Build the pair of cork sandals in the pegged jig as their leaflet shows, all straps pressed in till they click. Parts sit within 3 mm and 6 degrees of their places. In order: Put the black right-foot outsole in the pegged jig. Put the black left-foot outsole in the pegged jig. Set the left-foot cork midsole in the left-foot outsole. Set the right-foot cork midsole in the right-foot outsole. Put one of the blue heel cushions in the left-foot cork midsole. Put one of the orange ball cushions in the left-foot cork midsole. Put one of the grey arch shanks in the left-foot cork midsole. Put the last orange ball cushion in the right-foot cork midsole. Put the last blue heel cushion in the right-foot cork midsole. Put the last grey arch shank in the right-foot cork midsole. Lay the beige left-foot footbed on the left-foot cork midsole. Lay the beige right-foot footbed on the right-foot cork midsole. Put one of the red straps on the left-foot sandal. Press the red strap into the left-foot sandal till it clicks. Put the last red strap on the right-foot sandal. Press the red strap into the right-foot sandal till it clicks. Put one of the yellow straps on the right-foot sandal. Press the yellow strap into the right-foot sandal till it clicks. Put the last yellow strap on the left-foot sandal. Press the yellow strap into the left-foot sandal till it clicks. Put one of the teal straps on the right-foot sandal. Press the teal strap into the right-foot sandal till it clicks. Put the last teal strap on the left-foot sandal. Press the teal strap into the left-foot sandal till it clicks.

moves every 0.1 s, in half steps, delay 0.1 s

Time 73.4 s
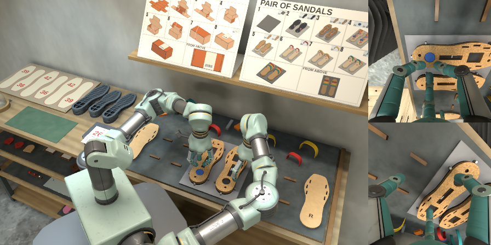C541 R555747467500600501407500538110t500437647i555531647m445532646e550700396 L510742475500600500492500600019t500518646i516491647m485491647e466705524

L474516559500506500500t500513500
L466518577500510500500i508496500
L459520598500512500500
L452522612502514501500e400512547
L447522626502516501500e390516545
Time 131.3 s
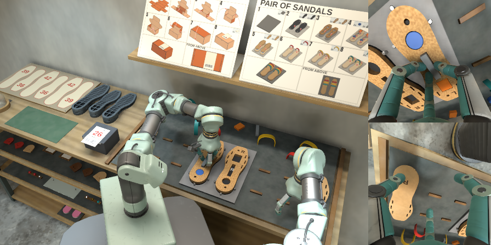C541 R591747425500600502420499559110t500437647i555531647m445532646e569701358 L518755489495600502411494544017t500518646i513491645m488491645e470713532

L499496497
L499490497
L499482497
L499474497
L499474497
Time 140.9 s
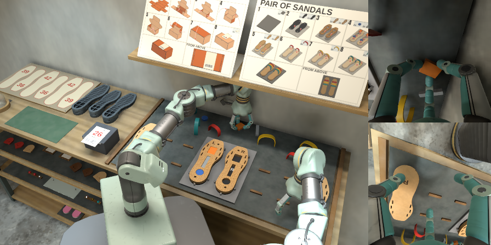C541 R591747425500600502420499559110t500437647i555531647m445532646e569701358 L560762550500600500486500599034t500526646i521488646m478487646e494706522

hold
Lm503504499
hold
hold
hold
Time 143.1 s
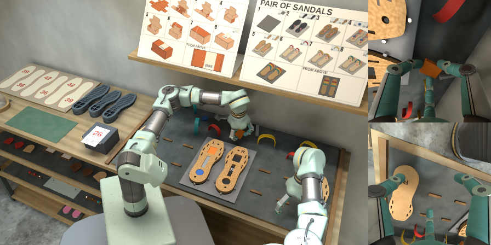C541 R591747425500600502420499559110t500437647i555531647m445532646e569701358 L555752523513597523462484591034t500526646i521488645m478487646e480704528

L481490388473476510500
L481500405471480511500
L484506421475484513500i500501500m502503499
L486510436477488511500t500497499i501500500m501502499
L491512451484490509500
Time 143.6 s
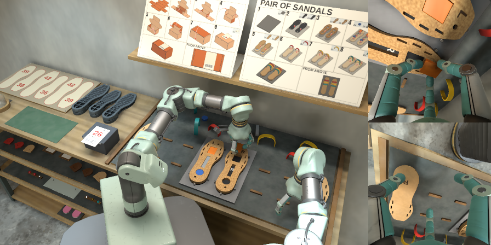C541 R591747425500600502420499559110t500437647i555531647m445532646e569701358 L551750500505600508447496585034t500526646i521488645m477488645e486704526

L493512464487492506500i501501500
Li497501499m503503499
L498502489t500496499m504503499
L497498495i496501499m504504499
Li498501500m503503499
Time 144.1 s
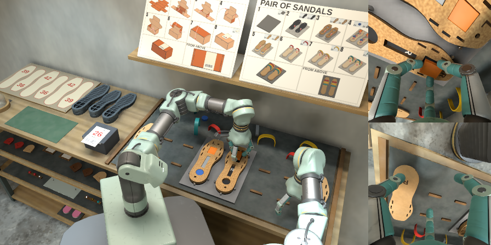C541 R591747425500600502420499559110t500437647i555531647m445532646e569701358 L550752493500600500443500582035t500526646i521488645m477488646e488706525

Lt500498500i499501500
hold
hold
Lt500497499
L500498500
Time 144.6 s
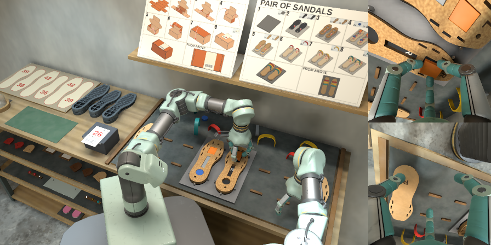C541 R591747425500600502420499559110t500437647i555531647m445532646e569701358 L549753493500600500443500582035t500526646i521488646m477488646e488707525

hold
hold
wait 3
Li500502499m503502499
hold
hold
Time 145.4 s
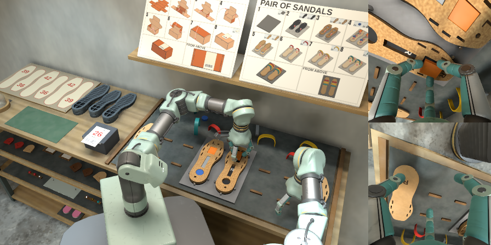C541 R591747425500600502420499559110t500437647i555531647m445532646e569701358 L550753493500600500443500582035t500526646i522489646m477487646e488707525

L497500497506506487500
L494504494510508478500
L494508494510508478500
L494508494
L493504496
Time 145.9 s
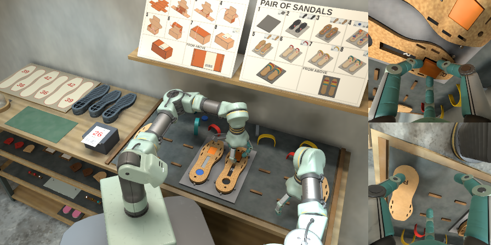C541 R591747425500600502420499559110t500437647i555531647m445532646e569701358 L549754493510599504446502584035t500526646i522489645m477487646e485708527

L491502495499502502500
L495502496498500512500
L501504498494500523500
L504502499495500521500
L504502499497500514500
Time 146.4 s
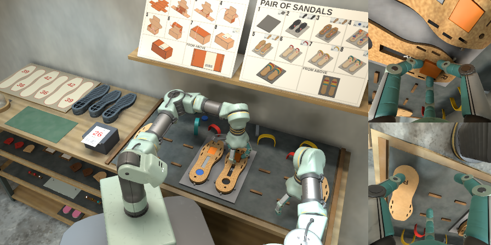C541 R591747425500600502420499559110t500437647i555531647m445532646e569701358 L549755493503600502447500585035t500525646i522489645m477487646e486709526

Li498501500m504503499
Lt500496499i496501500m505504499
Lt500495499i495502499
Lm505504498
hold
Lt500495498
Lt500498499i498501499m502502499
L499500497t500501500i500500501m500500501
Lt500502500i501499500m499499500
Lt500503500i503498500m497498500
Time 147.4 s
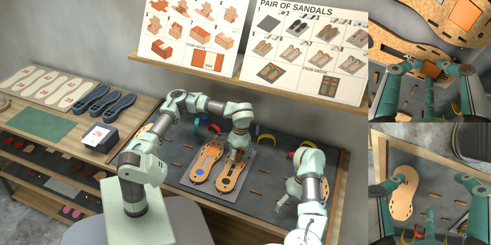C541 R591747425500600502420499559110t500437647i555531647m445532646e569701358 L549755493500600502447498585035t500526646i522490646m477487646e489708525

Lt500503500i503498500m497498500
Li503498500
hold
Li503498501m497499501
Lt500502500
Lm497499501
L499496497t500501500i503499501m496499501
L499490497t500499500
L499482497
L499474497t500500501i501500500m499499500
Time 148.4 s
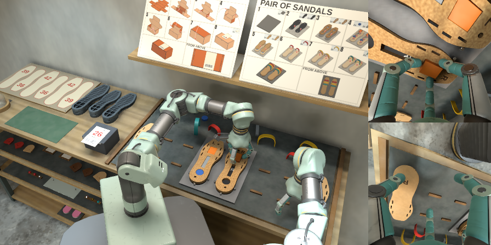C541 R591747425500600502420499559110t500437647i555531647m445532646e569701358 L549755493500600502447498585044t500530646i526487646m473485646e489707525

L499476497t500501500i499499500m502500500
L499482497t500501500
Li499498500
hold
hold
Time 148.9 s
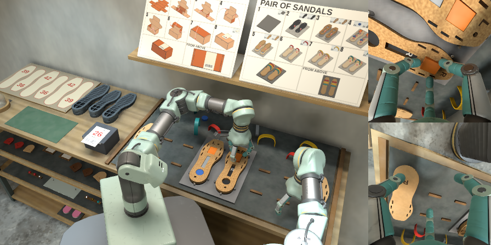C541 R591747425500600502420499559110t500437647i555531647m445532646e569701358 L549752493499600502447498585044t500530646i526485646m474485646e489705525

Lt500496500i497501500m503502500
L500498500t500495500i497502500m504502500
Lm504502500
L500498500498500499500t500495500i497502500m504502500
L500498500t500495500i497502500m504502500
Li497502500m504502500
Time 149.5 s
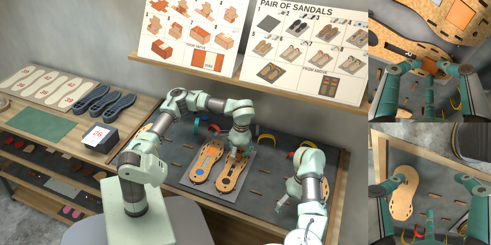C541 R591747425500600502420499559110t500437647i555531647m445532646e569701358 L549752493500600501447499585034t500524646i522487646m478487646e489705525

Lt500495500i497502500m504502500
L500498500t500495500i497502500m504502500
Li497502500m504503500
Lt500495500i497502500m504503500
L500498500498500499500t500495500i497502500m504503500
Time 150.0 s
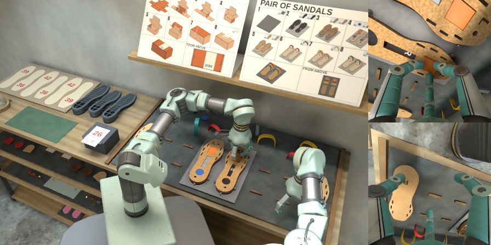C541 R591747425500600502420499559110t500437647i555531647m445532646e569701358 L550752494500600501447499585021t500517646i518490646m484491647e489706525

Li497502500m504502500
L500502500t500495500i496502500m504502500
L499506497t500495500m504502500
L499512497t500495500i496502500m504502500
L499516497t500495500i496502500m504502500
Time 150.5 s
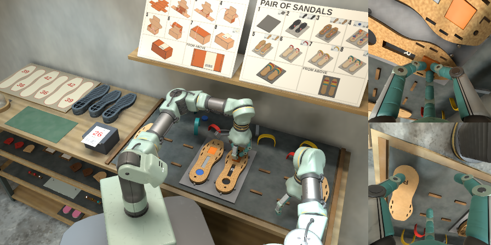C541 R591747425500600502420499559110t500437647i555531647m445532646e569701358 L550752494500600500447500585009t500510646i513492646m489494647e488706525

L499522497t500496500m504502500
L499528497t500497500i497502500m504502500
L499532497i497502500m504503500
L496538499i497502501
L496538499i497501501
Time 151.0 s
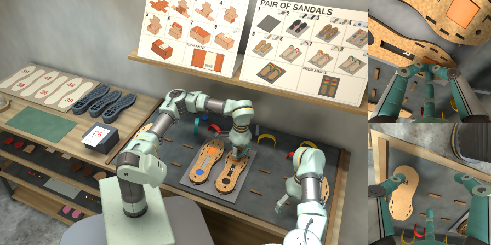C541 R590747425501600502420499559110t500437647i555531647m445532646e569701358 L550754494501600500447501585000t500506647i509495646m493496647e488707525

L496536499i496502501
Li496502500
Lt500497499i496502498m504502498
Lt500492496i491504494m510505494
Lt500488494i487507491m514508491
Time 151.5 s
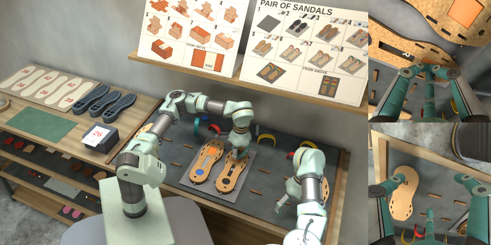C541 R590747425501600502420499559110t500437647i555531647m445532646e569701358 L550755493501600500447501585000t500506647i507496647m493496647e488708525

Li486508491m515509491
hold
L497522497t500492495i489507493m512508492
L497512497t500500498i497502497m503503497
L497496497t500509500i506497500m493497500
L496478499t500512501i509495501m490495501
L496458499t500511502
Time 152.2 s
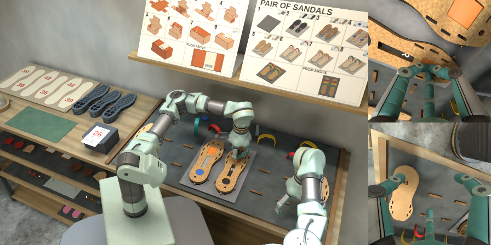C541 R591747425500600502420499559110t500437647i555531647m445532646e569701358 L550756494500600500447500585000t500507645i508496645m494496645e489708525

L497438497t500507501
L497436495t500502500
L499444496
L499462497
L499478497
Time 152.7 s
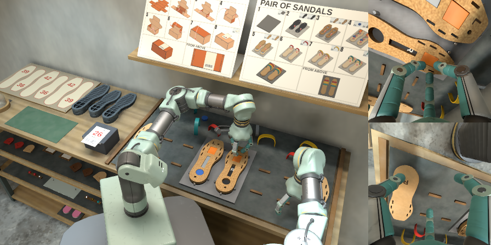C541 R591747425501600502420499559110t500437647i555531647m445532646e569701358 L550746494500600500447500585019t500518646i515491646m485491647e489702524

hold
hold
hold
L499504510506506502500t500505500i504497500m496498500
L497514527509512503500t500511500i510494500m490495500
L497522546515520505500m491495500
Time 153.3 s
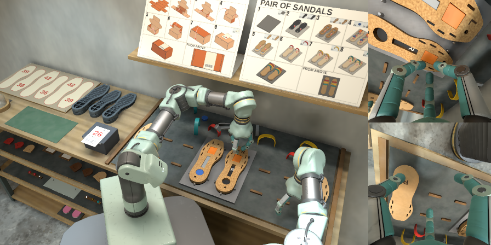C541 R591747425500600502420499559110t500437647i555531647m445532646e569701358 L550744494500600500447500585021t500519646i516491646m484491647e489701524

L496526562521526507500
L497530577524532510500
L498532594527538513500
L500530614524544517500
L498528632518550521500
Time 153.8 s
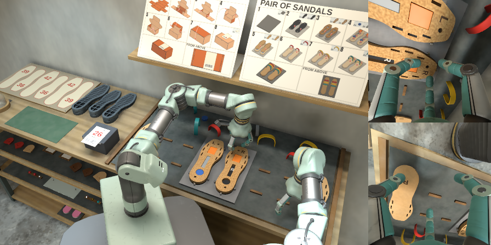C541 R591747425500600502420499559110t500437647i555531647m445532646e569701358 L550750508495599515465485592041t500529646i525485647m475486647e487699525

L497518647508552522500
L493512654496550518500
L477506650487548513500
L455504641481546506500
L425502622478544501500
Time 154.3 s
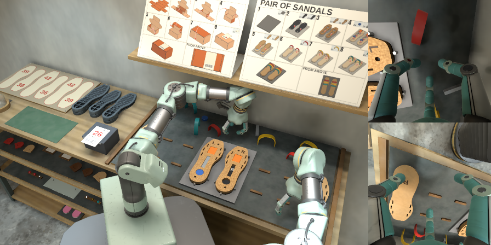C541 R591747425500600502420499559110t500437647i555531647m445532646e569701358 L549754538489597521501479598042t500529646i525485647m475486647e484698526

L402502604476542496500
L390502583479538493500
L393502567480534491500
L407504551484528490500
L425506542486522491500
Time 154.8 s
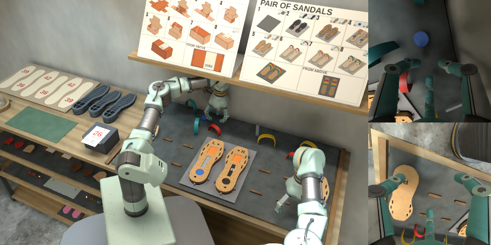C541 R590747425501600502420499559110t500437647i555531647m445532646e569701358 L531756560495600508529494595042t500529646i525485647m475486647e467701532

L445508532492516493500
L462510525493512496500
L478506514
hold
hold
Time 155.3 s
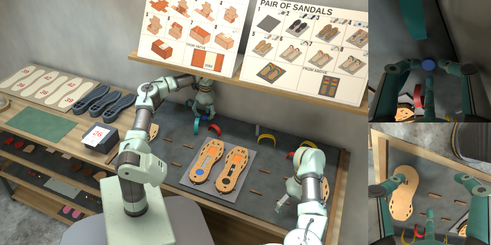C541 R591747425500600502420499559110t500437647i555531647m445532646e569701358 L519758567500600500541500591042t500529646i525485647m475486647e457705533

hold
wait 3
L500504494
L501512490
L499518489
L498516493
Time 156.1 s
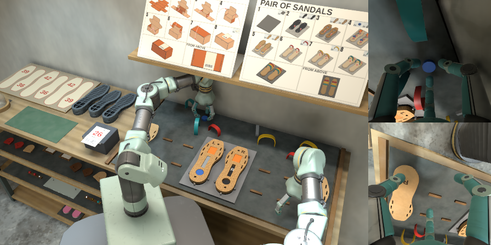C541 R591747425500600502420499559110t500437647i555531647m445532646e569701358 L519760567500600500541500591042t500529646i525485647m475486647e457705533

L497510497
L499504497
hold
hold
hold
Lt500492500i493504500m507504500
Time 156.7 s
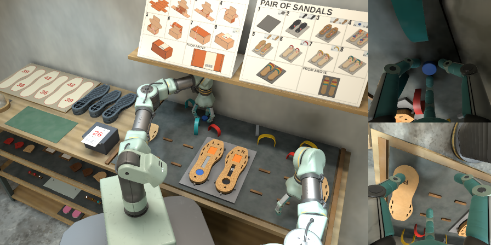C541 R591747425500600502420499559110t500437647i555531647m445532646e569701358 L519762566500600500541500591042t500529646i526485647m475486647e456706534

Lt500489500i490506500m511506500
Lt500489500i490506500
Lt500498500i497502499m503502499
Lt500497498i494503496m506504496
Lt500496497i493504496m507504496
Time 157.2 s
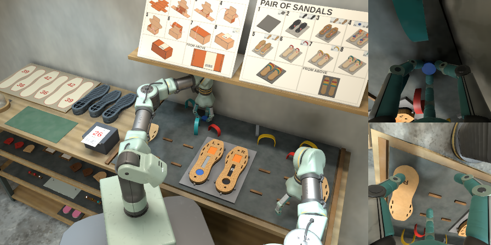C541 R591747425500600502420499559110t500437647i555531647m445532646e569701358 L519762566500600500541500591027t500521647i520489647m482489647e456706534

hold
Li494503498m506503497
hold
hold
hold
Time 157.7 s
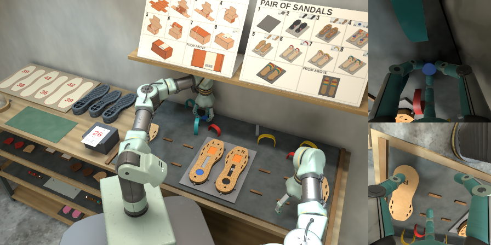C541 R591747425500600502420499559110t500437647i555531647m445532646e569701358 L519762566500600500541500591026t500521646i520489646m482490646e456706534

L504486493502500501500
L513478487504500501500
L532472475508502503500
L551472462509502503500
L571474446515504505500
L586474432517504506500
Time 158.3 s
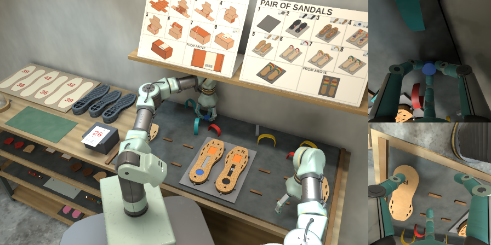C541 R591747425501600502420499559110t500437647i555531647m445532646e569701358 L523759564499600503542498591026t500521646i520489646m482490646e459704533

L599478413521504507500
L603480400523504508500
L588484382523504506500e588470471
L567484371522504503500
L531482358517502499500
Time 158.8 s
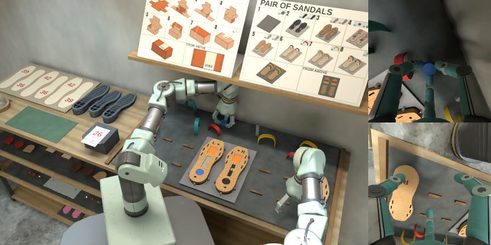C541 R591747425500600502420499559110t500437647i555531647m445532646e569701358 L543755547494598518545487588026t500521646i520489646m482490646e476699529

L504478349509500497500
L483476344501500496500
L475476342493500496500
L471480342487498496500
L469484342480498496500
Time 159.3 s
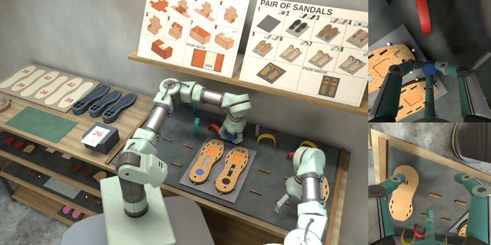C541 R591747425500600502420499559110t500437647i555531647m445532646e569701358 L545751516496597525545480587026t500521646i520489646m482490646e481695526

L468490344478498497500
L468494344475498498500
L471498353477498499500
L474502365478498497500
L478506385482500498500m505503498
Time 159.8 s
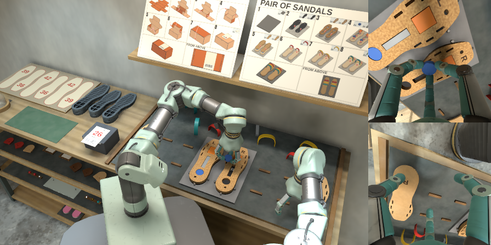C541 R591747425500600502420499559110t500437647i555531647m445532646e569701358 L539750484499599511543490590026t500521646i520489646m482490646e488696524

L482508403484500499500
L486510428487500500500
L490510448
L493508470494500498500
hold
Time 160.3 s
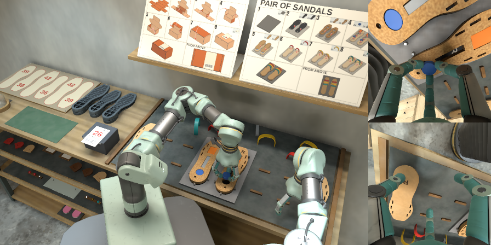C541 R591747425500600502420499559110t500437647i555531647m445532646e569701358 L536752465500600501543499590026t500521646i519489646m482490646e496701521

L497500495498500499500
hold
hold
hold
hold
hold
